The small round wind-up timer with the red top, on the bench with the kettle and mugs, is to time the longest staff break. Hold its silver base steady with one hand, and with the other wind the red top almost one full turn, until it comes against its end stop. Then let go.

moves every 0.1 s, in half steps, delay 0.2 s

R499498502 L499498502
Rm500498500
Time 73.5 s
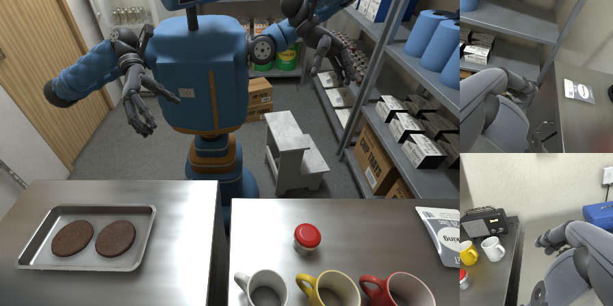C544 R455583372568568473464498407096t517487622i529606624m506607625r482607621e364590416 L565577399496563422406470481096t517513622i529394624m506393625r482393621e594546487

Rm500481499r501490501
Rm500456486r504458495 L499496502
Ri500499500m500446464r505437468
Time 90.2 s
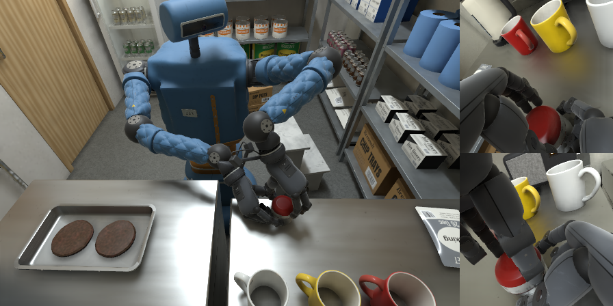C544 R526644338582557494488508401036t516511624i527581625m506544573r487540564e420618403 L529634337500600500426500567056t517490624i527418625m506418625r487460567e563575414

Rt503532493i497470492m500500497r500500497 Lr500500498
Rt504528495i498472494m500500497r500500497 Lt500493500i500503500m500504499r500500497
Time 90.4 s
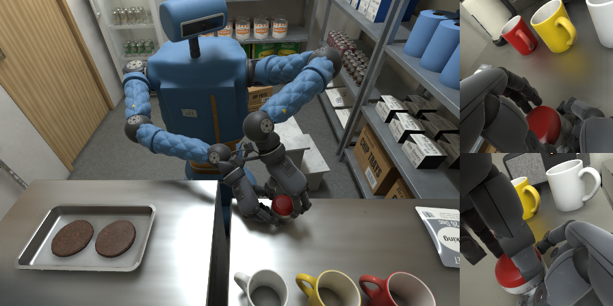C544 R526644338582557494488508401035t515511624i527581625m506544571r487540563e420618403 L529634337500600500426500567055t517490624i527419624m506418625r487460567e563575414

Rt503524496i498476495m500500497r500500497 Li500503500
Rt503519498i498481497m500500497 Lr500499498
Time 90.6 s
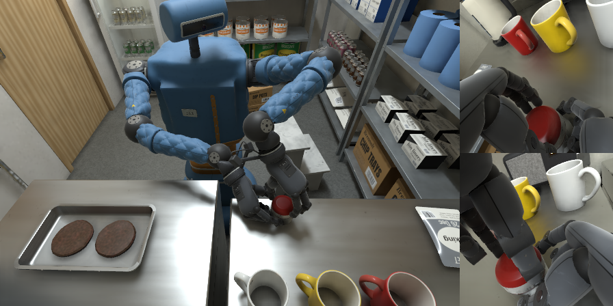C544 R526644338582557494488508401035t515512624i527581625m506544569r487540561e420618403 L529634337500600500426500567054t517490624i527420624m506419625r487460565e563575414

Rt503514499i499485498m500500497r500501498
Rt502511499i499488499m500500497r500501498 Lt501493499
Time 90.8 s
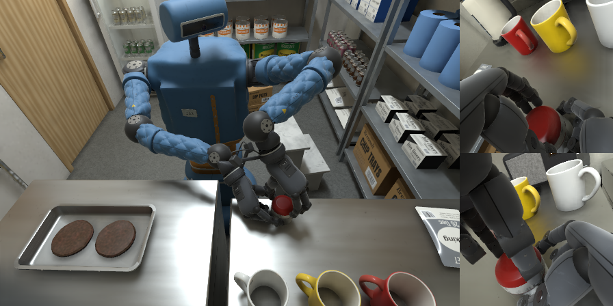C544 R526644338582557494488508401035t515511624i527581625m506544568r487540559e420618403 L529634337500600500426500567054t517490624i527420624m506419625r487460564e563575414

Rt502509499i499491499 L499496502500502500500
Rt502513499i499488499m500501498r500501499 L499496502500514500500
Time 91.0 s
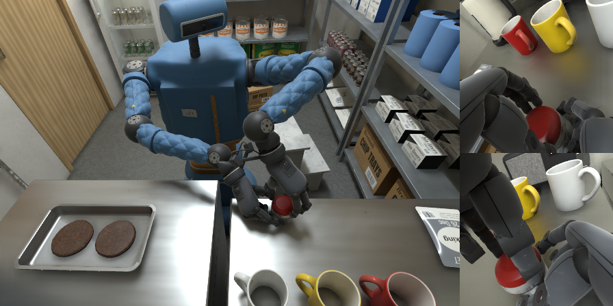C544 R526644338582557494488508401036t516510624i527582625m506544565r487541558e420618403 L529634337500600500426500567053t517489624i527420624m506419625r487459563e563575414

Rt502516499i499485498r500502499 L499496502500530500500
Rt502519498i499482497 L499496502500552500500
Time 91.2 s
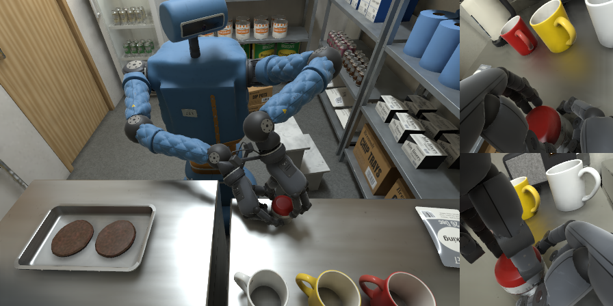C544 R526644338582557494488508401037t516510624i527582625m506544564r487541557e420618403 L529634337500600501429499570053t517489623i527420624m506419625r487459563e564575414

Rt502520498 L499496502498572501500e559526528
Rt502519498 L499496502498582501500
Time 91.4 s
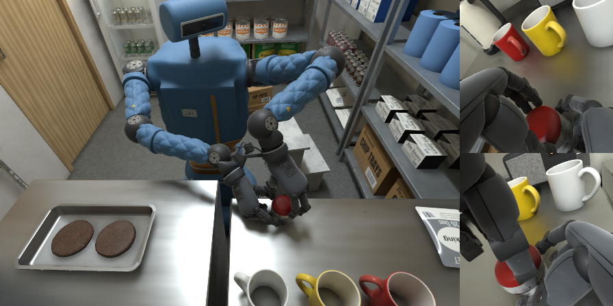C544 R526644338582557494488508401036t516511624i527581625m506545563r486543556e420618403 L529634337500600501443499582053t517489623i527420624m506419625r487459563e568575417

L499498502500586500500
L499498502500584500500
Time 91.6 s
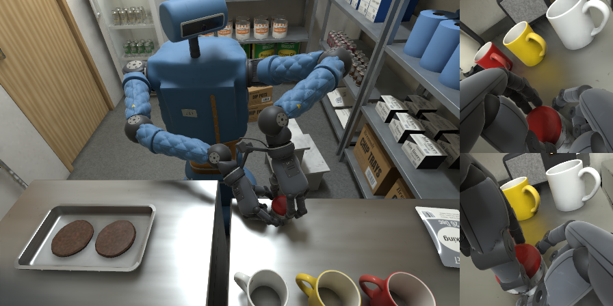C544 R526644338582557494488508401036t516511624i527582625m506545563r486543556e420618403 L529634337500600500471500596053t517489623i527420624m506420624r487459563e575579420

Rt502518498i499483498 L499498502499580502500
L499498502499576502500e521542502
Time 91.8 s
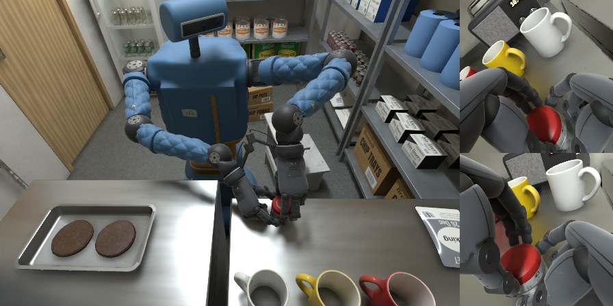C544 R526644338582557494488508401036t516511624i527581625m506545563r486543556e420618403 L529634338500600501504499600053t518489623i527420624m506420624r487459563e580582423

L501498502500574500500
L500498500500574500500
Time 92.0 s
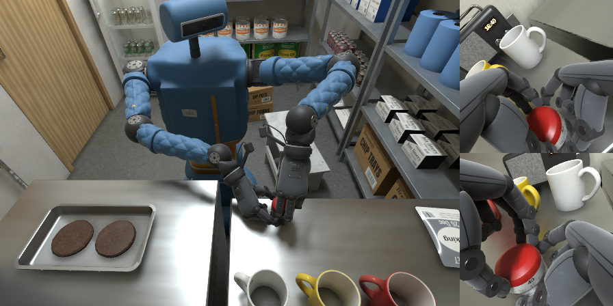C544 R526644338582557494488508401036t516511624i527582625m506545563r486543556e420618403 L529634338500600500533500595053t518489623i527420624m506420624r487459563e583586424

L500498500500574500500
L499498502500574500500
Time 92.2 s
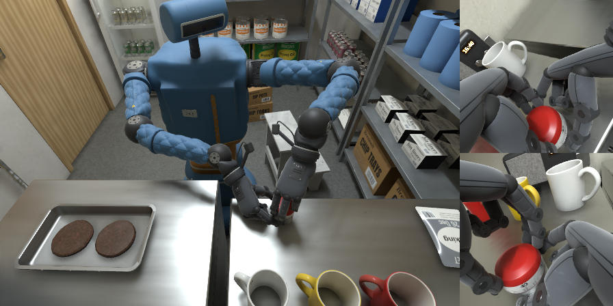C544 R526644338582557494488508401036t517511624i527582625m506545563r486543556e420618403 L529634338500600500558500582053t518489623i527420624m506420624r487459563e583589423

L499500502501574502500t498494500r500500499
L499500502501570502500e453506456
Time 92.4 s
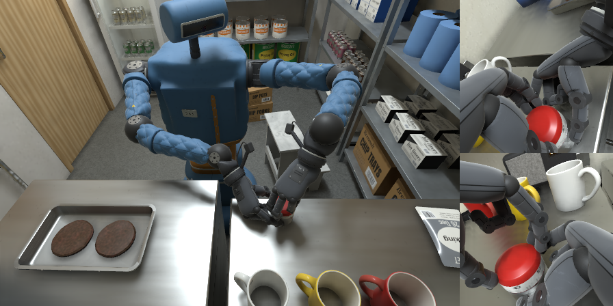C544 R526644338582557494488508401036t517511624i527582625m506545563r486543556e420618403 L529634338500600500574500568052t518489623i527420624m506420624r487459563e582591422

L496498501500552500500
Ri498481497 L496498501500532500500t498496500m500502500
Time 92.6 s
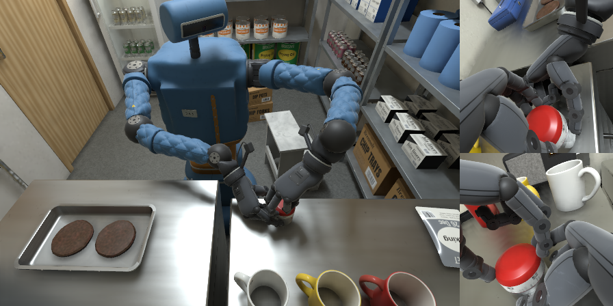C544 R526644338582557494488508401036t516511624i527582625m506545563r486543556e420618403 L529634338499600500592501539052t518489623i527420624m506420624r487459562e577593416

L499498502500516500500t500499500i500501500m500501500
L499496502t500501500i500499500m500499500
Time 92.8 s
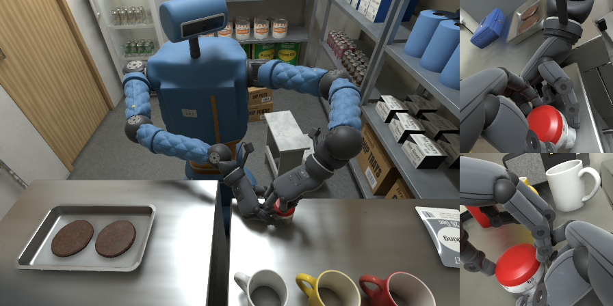C544 R526644338582557494487508401036t516511624i527582625m506545563r486543556e420618403 L529634337500600500596500529052t518488624i527420624m506420624r487459562e575592415

L497494505i500498500m500498500
L497492505502498499500t500502500i500498500m500497500
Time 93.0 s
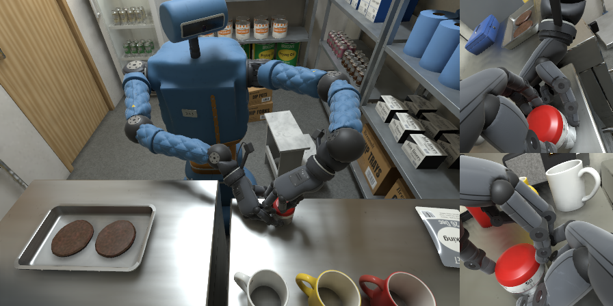C544 R526644338582557494488508401036t516511624i527582625m506545563r486543556e420618403 L529634337499600500597501525052t518489624i527420625m506420624r487459562e574593413

Rt502517498i499483497 L497492505502476499500t500503500i500497500m500497500
Rt502516499i499483498 L497494505500450500500t500506500i501494500m500494500r500500502
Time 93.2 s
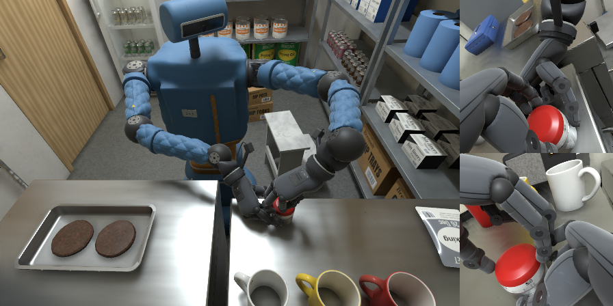C544 R526644338582557494488508401036t516511624i527582625m506545563r486543556e420618403 L529633338499600500597501525055t518490624i527418625m506418624r487459562e574592413

Ri499484498 L497494505500434500500i501494500m500494500r500501503
Rt502515498 L497496503500426500500t499503500r500501503
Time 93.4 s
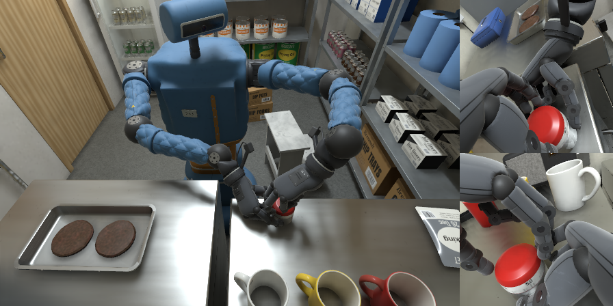C544 R526644338582557494488508401036t516511624i527582625m506545563r486543556e420618403 L529633338500600501593500537058t518491624i527417625m506417624r487459562e575592415

Rt502516498 L497496503500424500500r500500502
Rt502517498i499483498 L497496503500426500500r500500502e499450523
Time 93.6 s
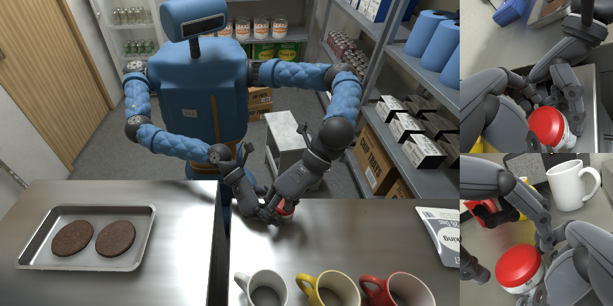C544 R526644338582557494488508401036t516511624i527582625m506545563r486543556e420618403 L529633338500600501580500560066t518495624i527412625m506412624r487460564e579589419

L497496503500428500500
L497496503500430500500
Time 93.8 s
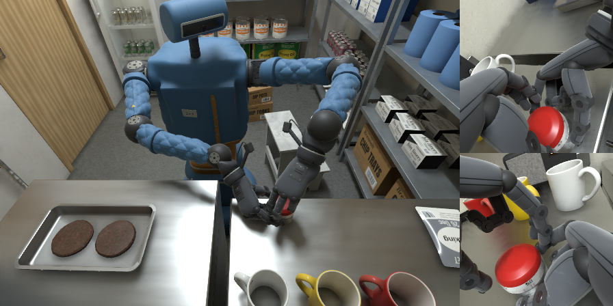C544 R526644338582557494488508401036t516511623i527582625m506545563r486543556e420618403 L529633338500600500553500585068t517496624i527412625m506412624r487460566e581582425

L499496502500428500500
L499496502500426500500e462466486
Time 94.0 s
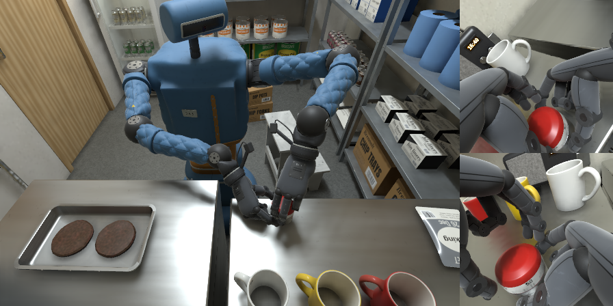C544 R526644338582557494488508401036t516511623i527582625m506545563r486543556e420618403 L529633338500600500529500596068t517496624i527412625m506412624r487460567e579576426

L497498503500422500500e469496472
L497498503500416500500e465512460
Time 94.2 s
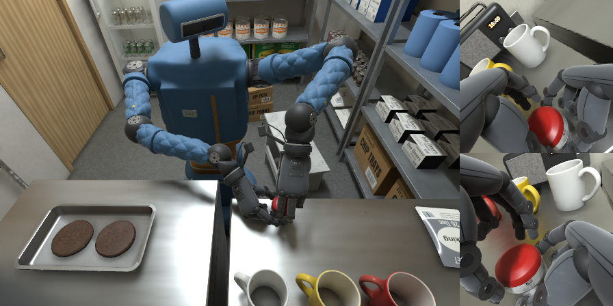C544 R526644338582557494488508401036t516511623i527582625m506545563r486543556e420618403 L529633338500600501501499600068t517496624i527412625m506412624r487460567e575571426

L496498501500414500500e455514453
L496496501500418500500e450518450
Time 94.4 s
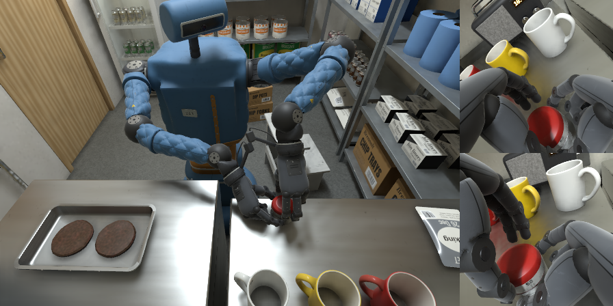C544 R526644338582557494488508401036t516511623i527582625m506545563r486543556e420618403 L529633338500600501478499597068t517496624i527412625m506412624r487460567e574571424

Rt502516499i499484498 L497496503500434500500
L497500505500456500500t500496500i500504500m500503500e466512471
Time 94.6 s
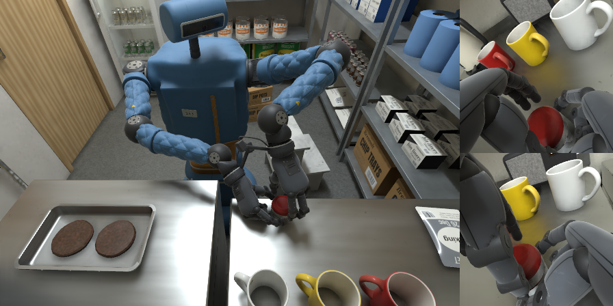C544 R526644338582557494488508401036t516511623i527582625m506545563r486543556e420618403 L529632338500600500441500581068t517496624i527412625m506412624r487460567e567573417

L497502505500478500500t500491500i499506500m500505500
L499508502t500495500m500505500
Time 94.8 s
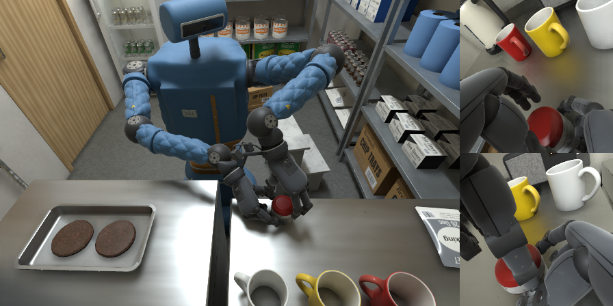C544 R526644338582557494488508401036t516511624i527582625m506545563r486543556e420618403 L529633338499600500428500569066t517495624i527413625m506412624r487460567e564574415

Rt502517498i499483498 Lt500496500i499505500m500505500
Lt500496500i500505500m500505500
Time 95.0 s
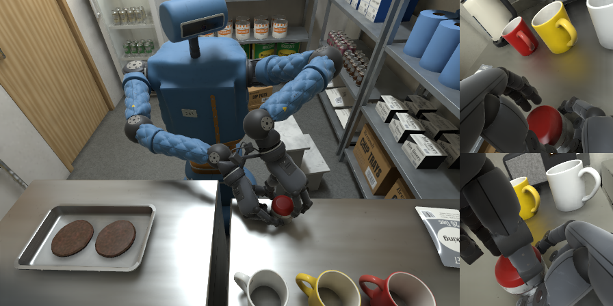C544 R526644338582557494488508401036t516511624i527582625m506545563r486543556e420618403 L529633338499600500426500567058t517490624i527416625m506415624r487460567e563574414

Lt500499500i500501500m500501500
Lt500494500i500502500m500502500r500500499
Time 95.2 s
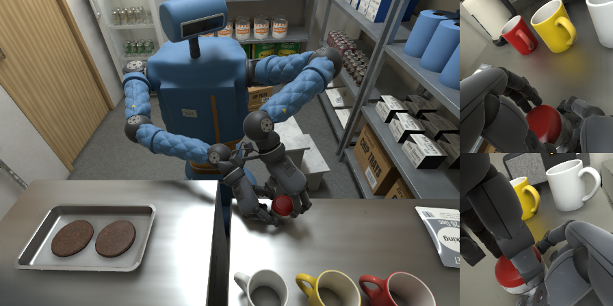C544 R526644338582557494488508401036t516511624i527582625m506545563r486543556e420618403 L529634338499600500426500567055t517489624i527419625m506418625r487460567e563575414

L499498502500502500500r500500497
L499498502500514500500t500493500i500504500m500503500
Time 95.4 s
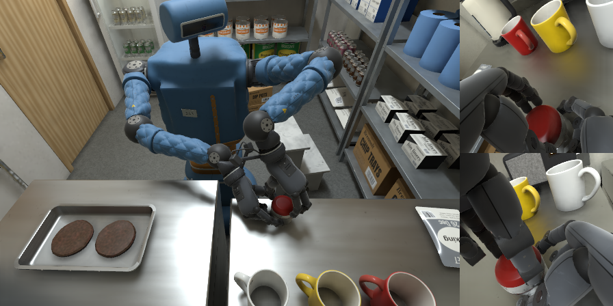C544 R526644338582557494488508401036t516511624i527582625m506545563r486543556e420618403 L529634338499600500426500567055t517489624i527418625m506418625r487460567e563575414

L499498502500532500500r500500497
L499498502500556500500m500504499
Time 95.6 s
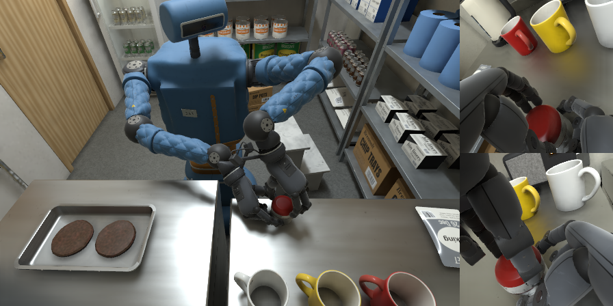C544 R526644338582557494488508401036t516511624i527582625m506545563r486543556e420618403 L529634338499600500427500569054t517488624i527418625m506418625r487460565e563575414

L499498502500574500500
L499498504500584500500
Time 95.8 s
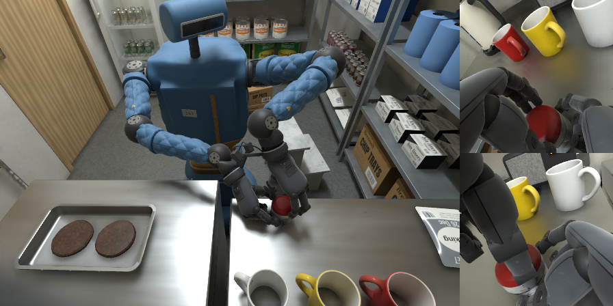C544 R526644338582557494488508401036t516511624i527582625m506545563r486543556e420618403 L529634338499600500445499583053t517488624i527419625m506418625r487460563e569576417

L499498502500588500500e554540526
L499498502498584501500
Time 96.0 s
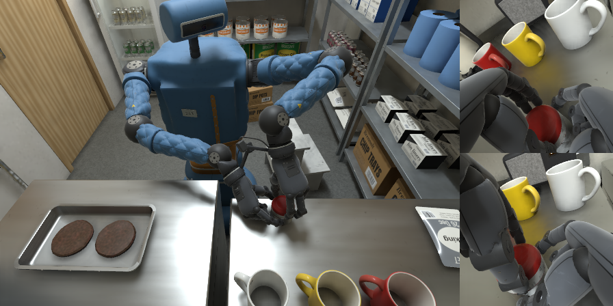C544 R526644338582557494488508401036t516511624i527582625m506545563r486543556e420618403 L529634338500600501474499597053t517488624i527419625m506419624r487460563e575578421

L499498502498578501500
L499498502500576500500
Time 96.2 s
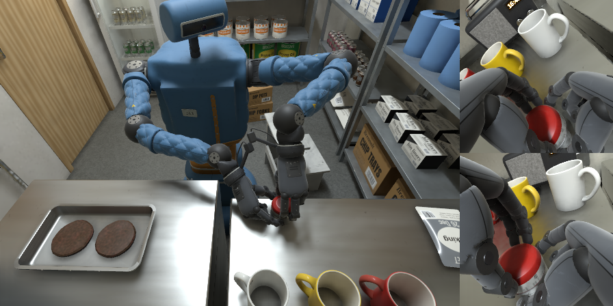C544 R526644338582557494488508401036t516511624i527582625m506545563r486543556e420618403 L529634338500600501499499600053t517488624i527419625m506419624r487460563e578580422

L499498502501574502500
L499498502500574500500e498538480
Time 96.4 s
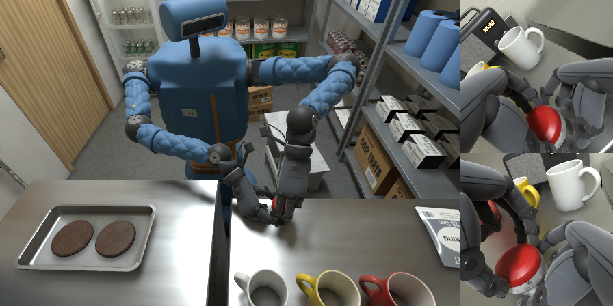C544 R526644338582557494488508401036t516511624i527582625m506545563r486543556e420618403 L529634338500600501535499594053t517488624i527419625m506419624r487460563e583585424

L498498501498576501500
L498498501498576501500
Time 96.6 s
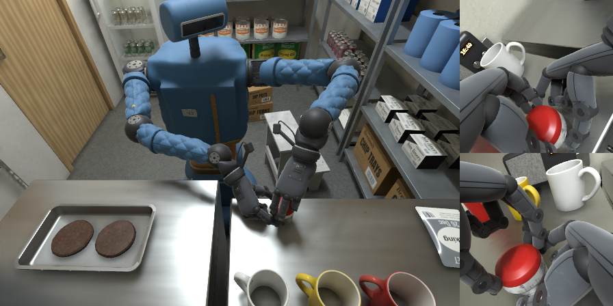C544 R526644338582557494488508401036t516511624i527582625m506545563r486543556e420618403 L529634338500600501560499580053t517488624i527419625m506419624r487460563e583589423

L499498502500576500500
L499500502500574500500e448504453
